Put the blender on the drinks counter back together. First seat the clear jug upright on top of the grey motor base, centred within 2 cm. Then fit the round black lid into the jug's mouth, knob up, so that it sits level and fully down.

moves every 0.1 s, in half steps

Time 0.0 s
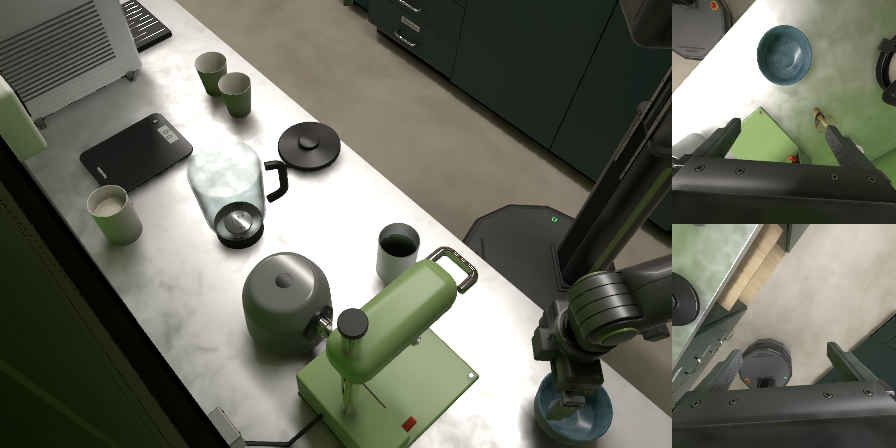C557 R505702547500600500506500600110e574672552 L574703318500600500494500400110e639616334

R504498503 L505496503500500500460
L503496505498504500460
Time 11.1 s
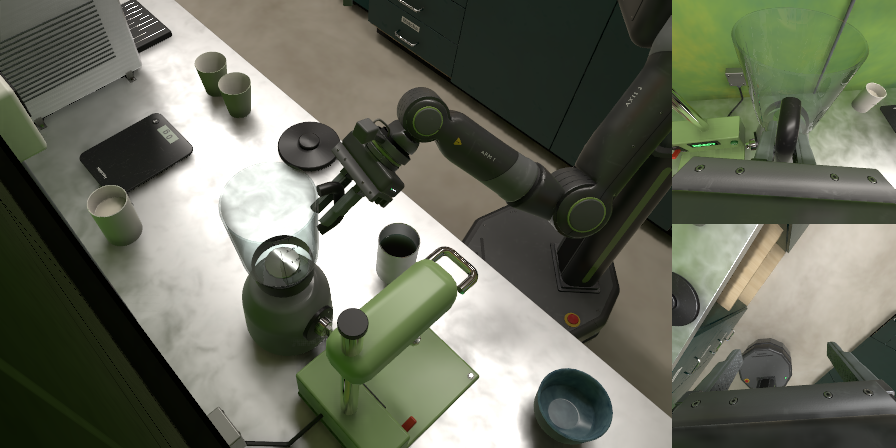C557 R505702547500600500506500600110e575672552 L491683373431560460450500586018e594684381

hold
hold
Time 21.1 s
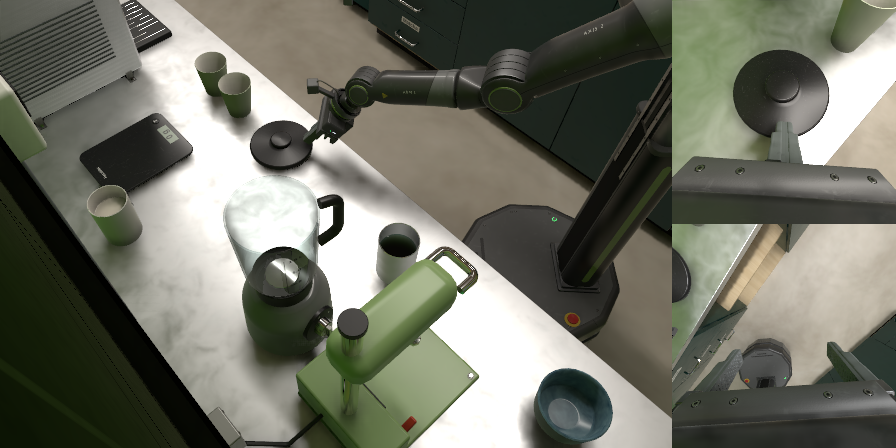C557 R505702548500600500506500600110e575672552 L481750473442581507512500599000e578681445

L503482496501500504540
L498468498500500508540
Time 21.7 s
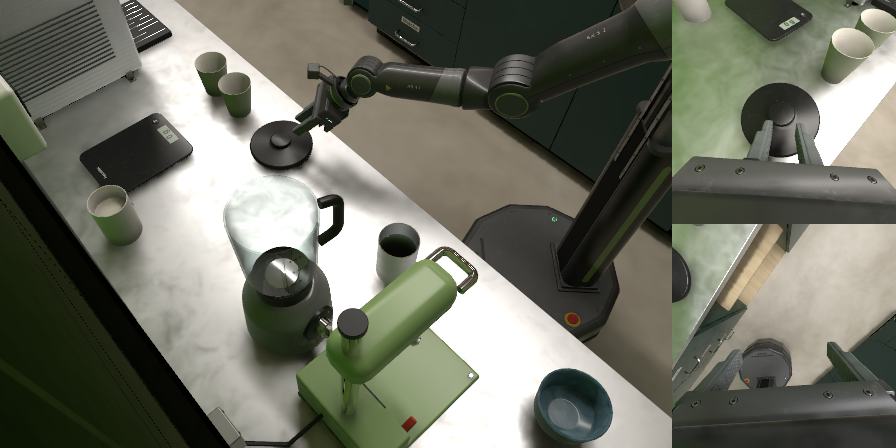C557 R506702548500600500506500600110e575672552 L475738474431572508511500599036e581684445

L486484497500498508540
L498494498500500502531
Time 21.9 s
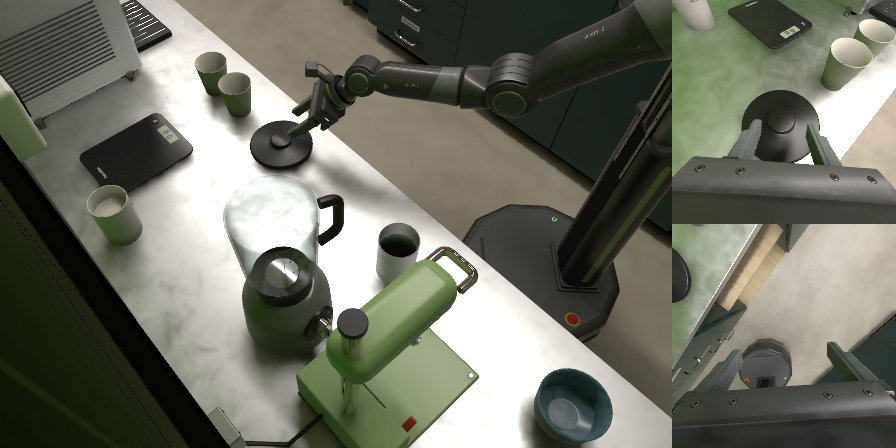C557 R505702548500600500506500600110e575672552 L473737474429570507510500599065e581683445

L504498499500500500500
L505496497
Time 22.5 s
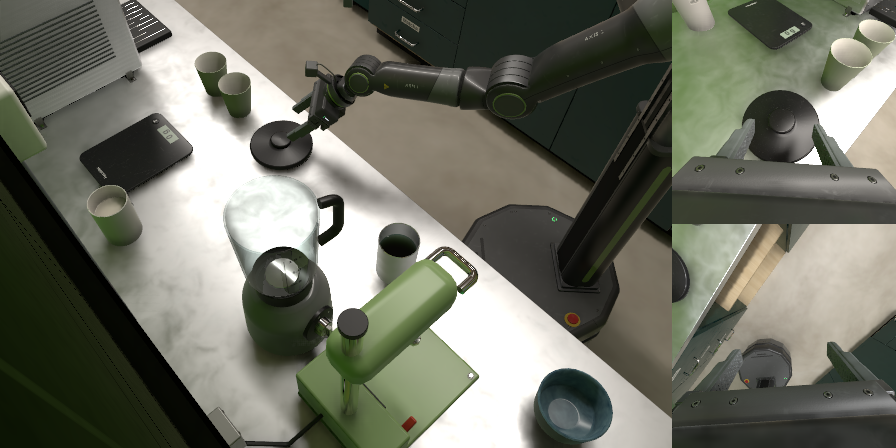C557 R506704548500600500506500600110e575673552 L473737473429571507510500599074e581684445

R502524498e494522499 Le498526500
R502526498e494524499 Le498528500
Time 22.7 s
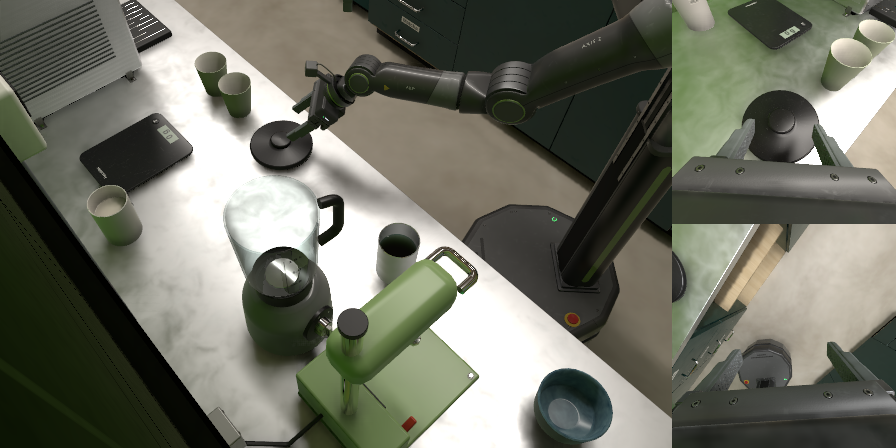C557 R505707548500600500506500600110e575676552 L473737474429570507510500599074e581688445

R504532499e496530499 Le498532500
R504534499e496532499 Le496534501
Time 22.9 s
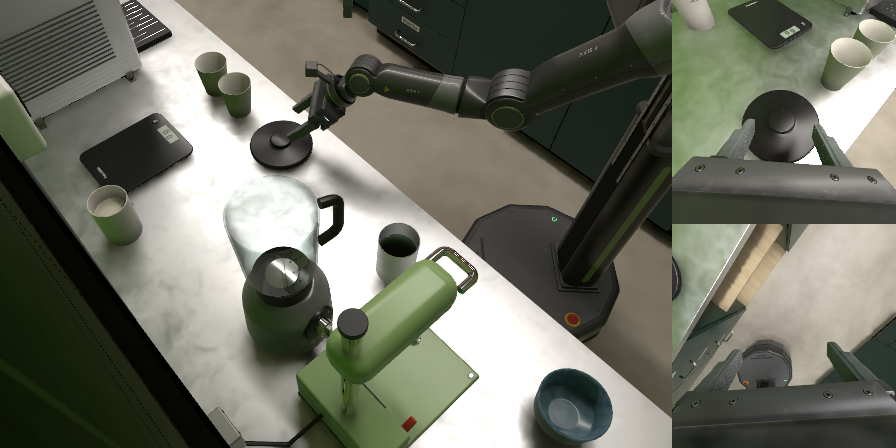C557 R506711548500600500506500600110e575680552 L473737474429570507510500599074e582692446

R502534498e494532499 Le494534501
R502534498e494530499 Le494530501
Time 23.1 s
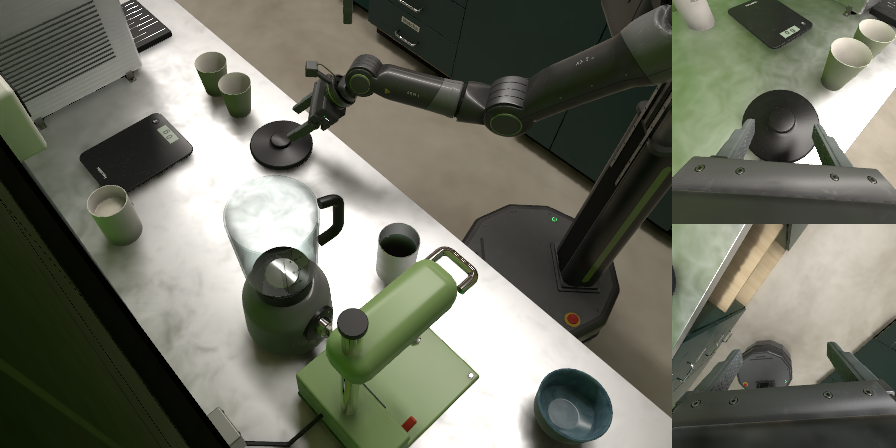C557 R505715548500600500506500600110e575685552 L473737474429570507510500599074e582697446

R502532498e496528499 Le492526500
R502526498e496524499 L502498498e492522500
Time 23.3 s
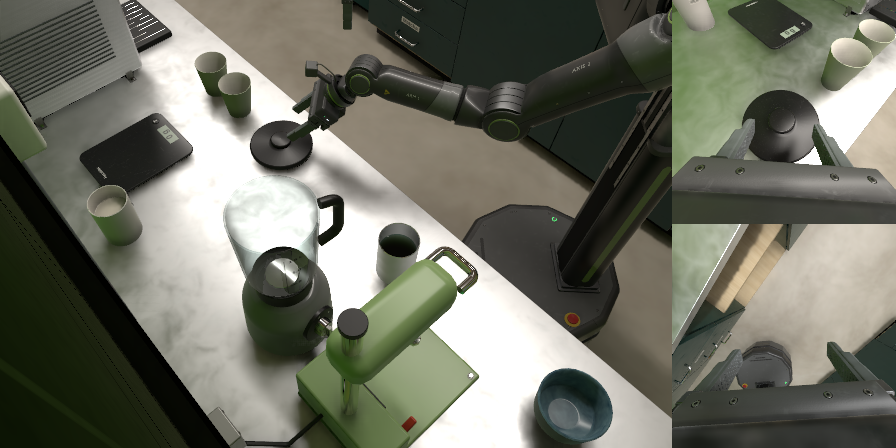C557 R505719548500600500506500600110e575689552 L473737473429571507510500599074e582700446

R503520496e494518499 Le492516500
R503512496e496510499
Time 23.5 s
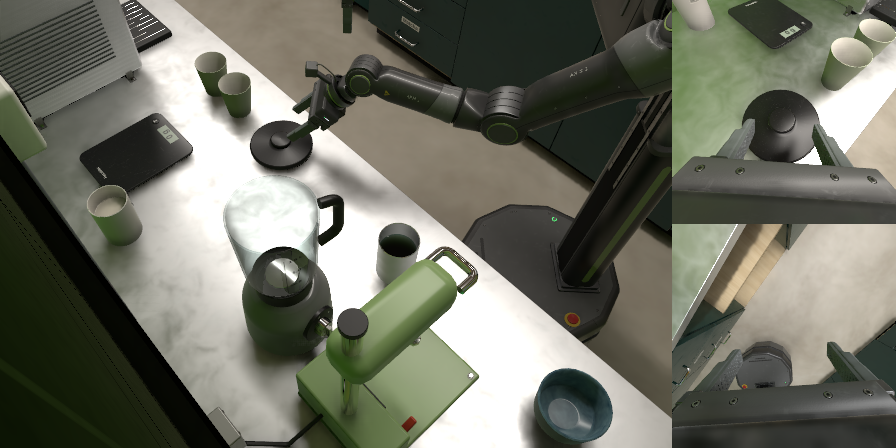C557 R505721548500600500506500600110e575691552 L473737473429571507510500599074e582703446

R504506499
hold
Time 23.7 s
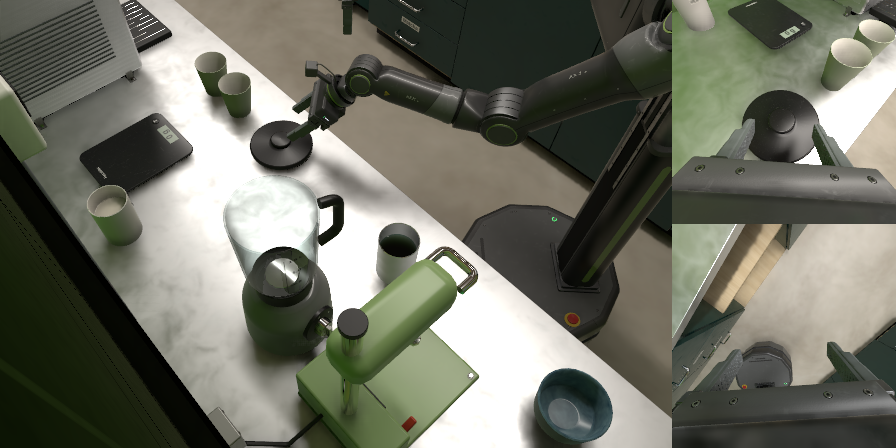C557 R506722548500600500506500600110e575692552 L473737474429570507510500599074e582704446

hold
hold
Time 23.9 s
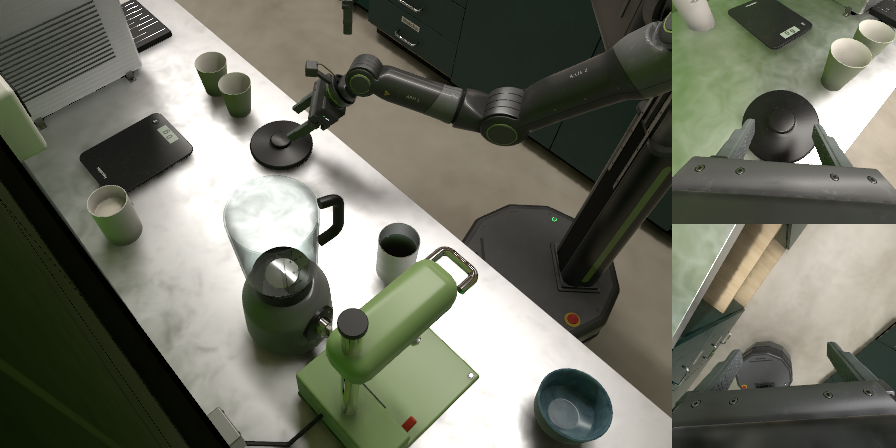C557 R506722548500600500506500600110e575692552 L473737474429570507510500599074e582704446

L494512499
L482526498
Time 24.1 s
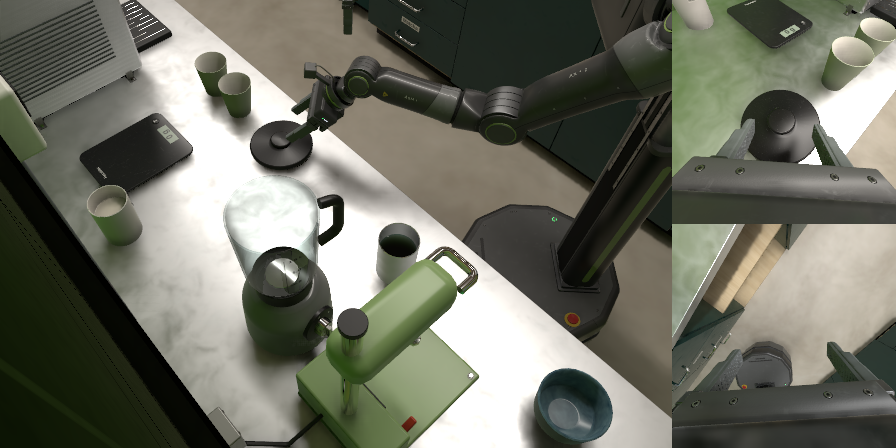C557 R506722548500600500506500600110e575692552 L472739474429571507510500599074e581703446

L474534499500500502500
L472538498
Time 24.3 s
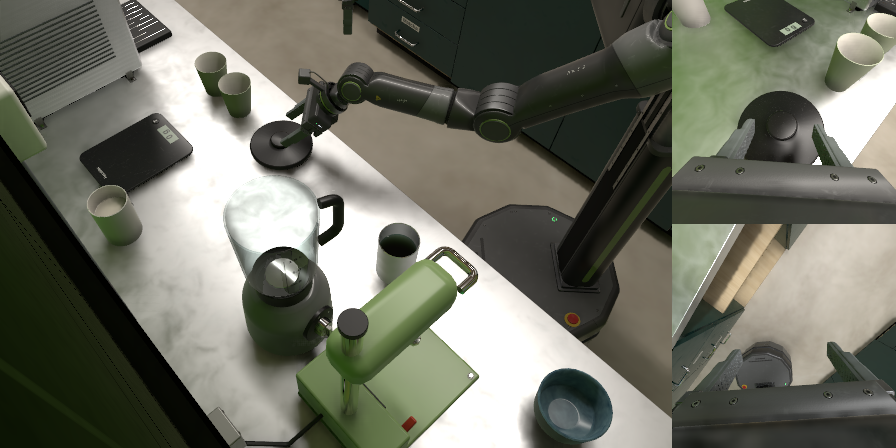C557 R506722548500600500506500600110e575692552 L468744474429570507510500599074e578700446

L476536499
L482528500
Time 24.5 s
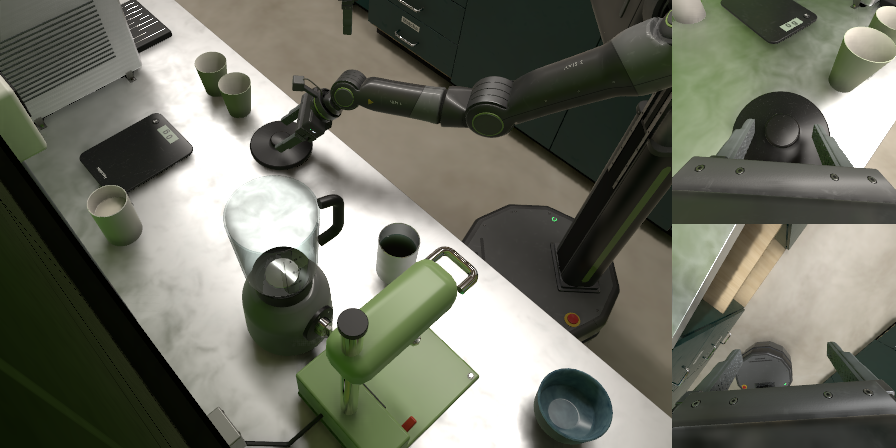C557 R505722548500600500506500600110e575692552 L465748474429570507510500599074e574696445

L490520498
L498512498
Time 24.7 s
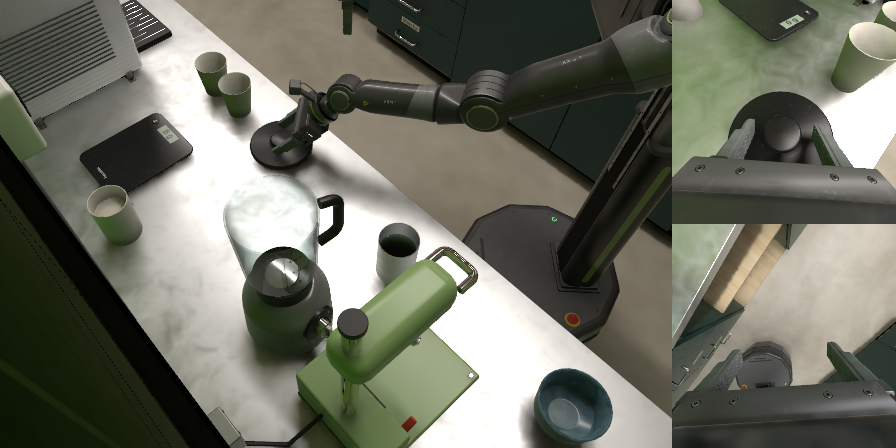C557 R505722548500600500506500600110e575692552 L464750474429570507510501599074e571693446

L502504498
hold
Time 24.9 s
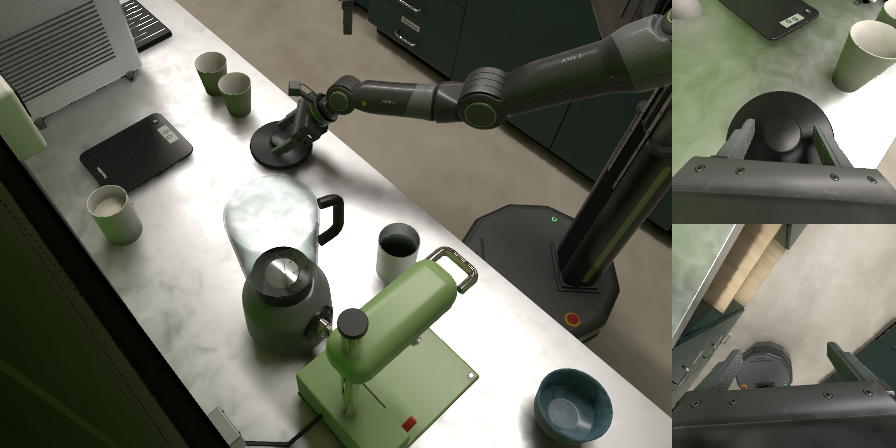C557 R506722548500600500506500600110e575692552 L463751474429570507510500599074e570691446

L507498497
L507498497500500500460
L507498497500500500460
L507498497500500500460
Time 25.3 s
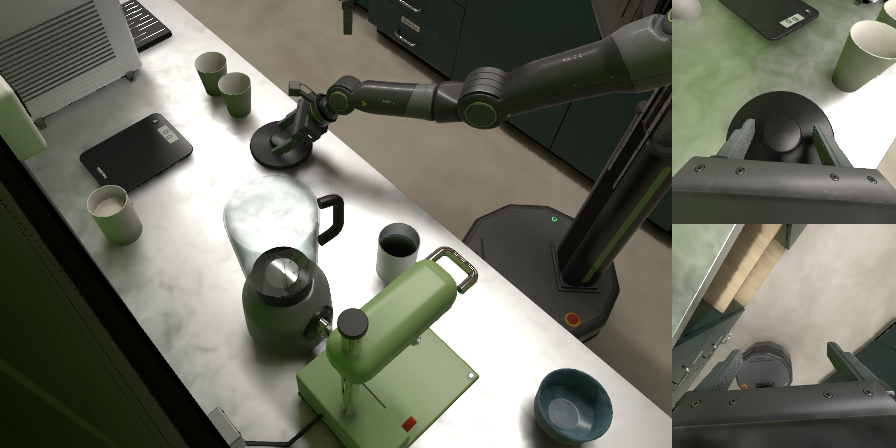C557 R506722548500600500506500600110e575692552 L464751474429570507510500599074e570691446

hold
L507498497500500500460
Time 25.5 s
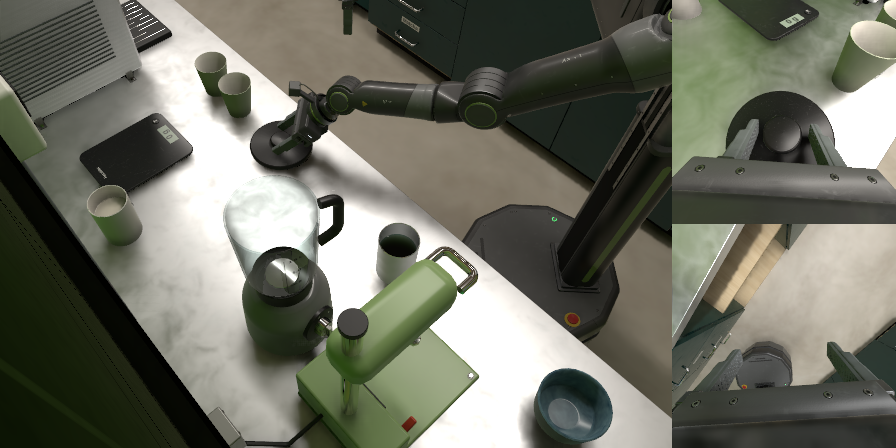C557 R506722548500600500506500600110e575692552 L464751474429570507510500599058e570691446

L507498497500500500460
L507498497500500500490
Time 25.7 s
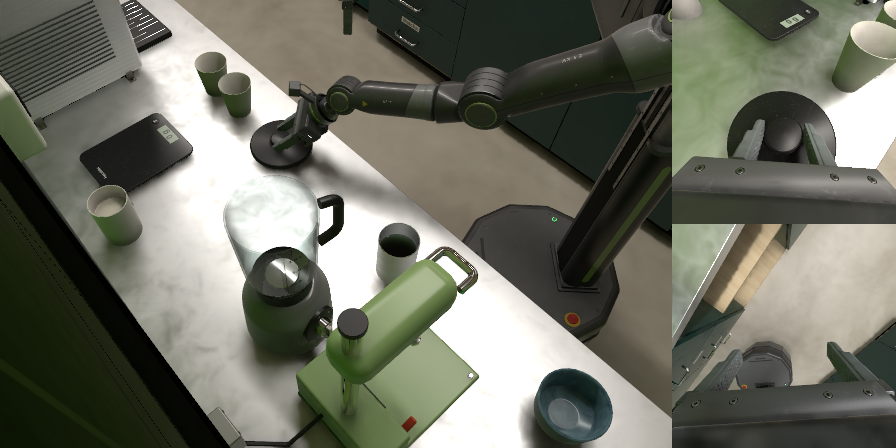C557 R506722548500600500506500600110e575692552 L464751474429570507510500599049e570691446

L507498497500500500490
L507498497500500500490
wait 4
L505478495500498500500
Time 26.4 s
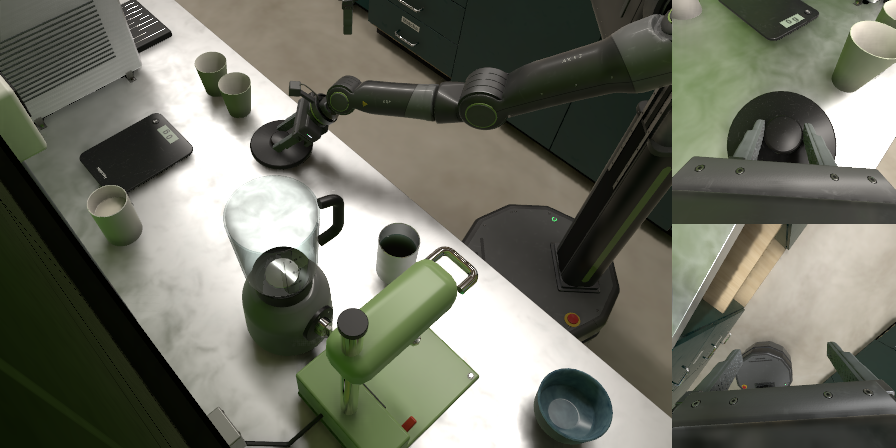C557 R506722548500600500506500600110e575692552 L464751474429570507510500599049e570692446

L504454491500496500500
L500424482500492500500
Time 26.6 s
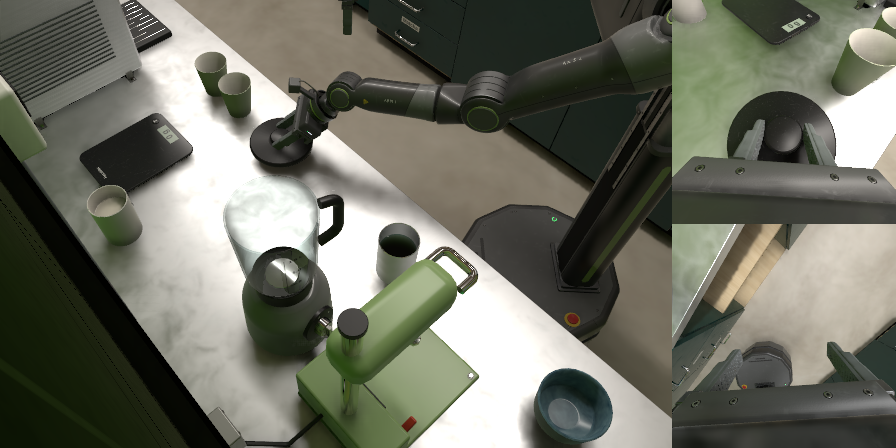C557 R505722548500600500506500600110e575692552 L464746473429570506509500600049e571694445

L500404471500490500500
L499396463500488500500
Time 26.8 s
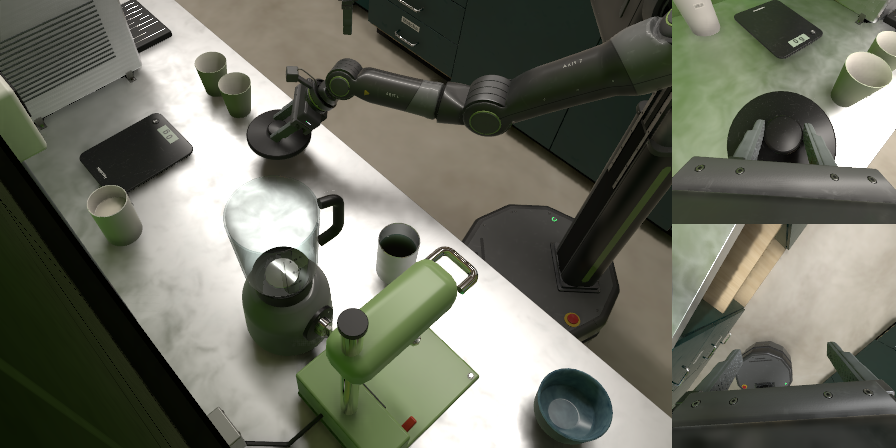C557 R505722548500600500506500600110e575692552 L463736471429570503505500600049e572695444

L498398459500488502500
L495398454500488502500
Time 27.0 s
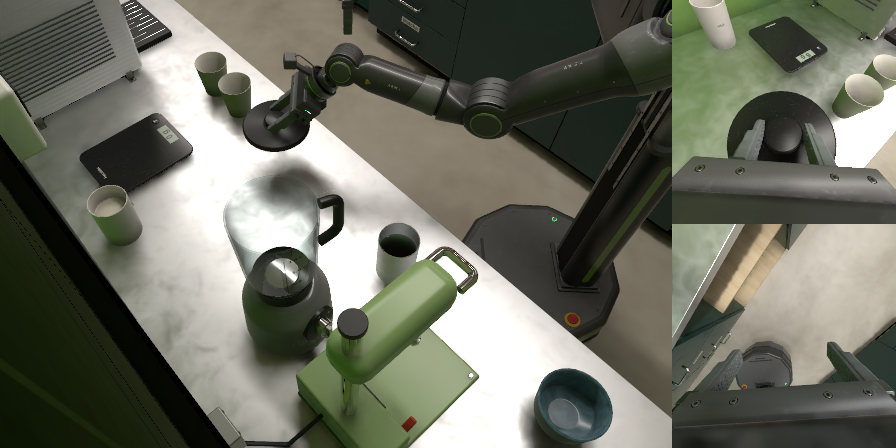C557 R506722548500600500506500600110e575692552 L463725466428570500500500600049e572695443

L496400450500488500500
L498402449500488500500
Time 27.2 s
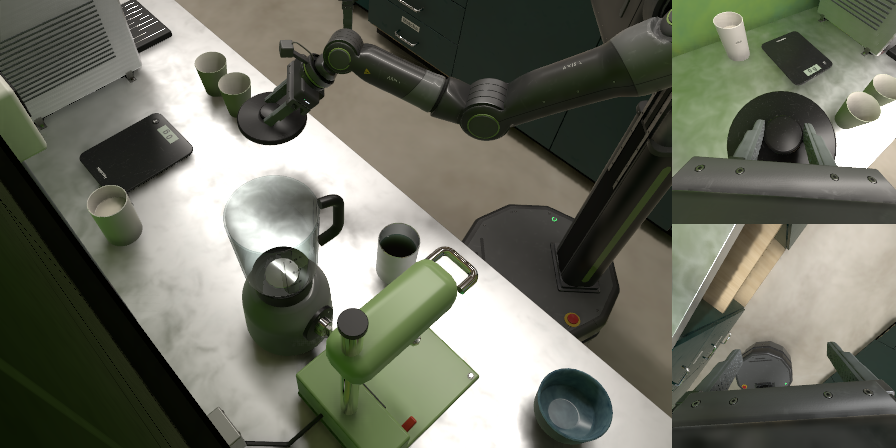C557 R506722548500600500506500600110e575692552 L462714461429570497496500600049e570693441

L501404443500488500500
L501406441500488502500
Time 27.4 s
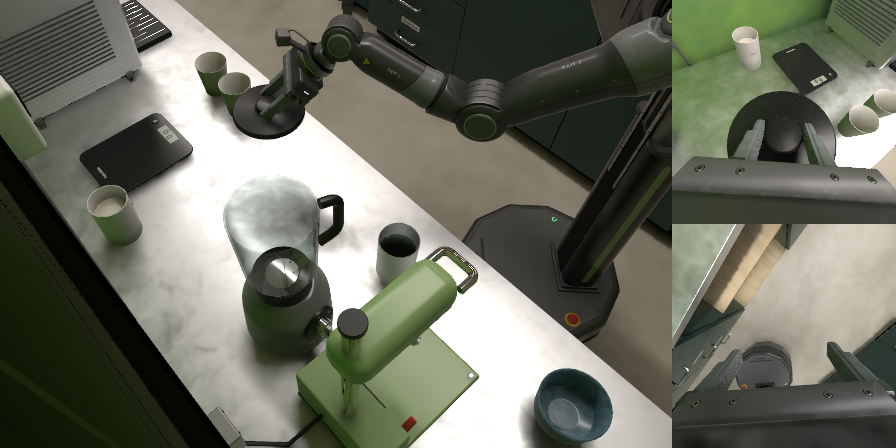C557 R505722548500600500506500600110e575692552 L462703455429570493491500600049e567691438

L502410437500490502500
R502498498 L501412433500490500500
